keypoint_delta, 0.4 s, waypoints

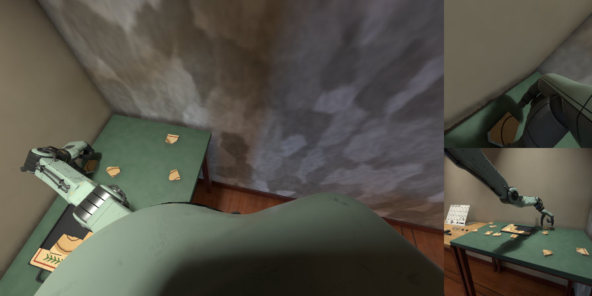R -628 798 421, 0 100 0, -11 0 99, 54, tips 19 7 149, 19 106 150, 8 53 90, -14 48 79. Base. Camera 849, 0 85 53, 100 0 0

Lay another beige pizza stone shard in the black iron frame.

R500506498500500507500499498t500502500i500499500m500500500r500500500 B500500500
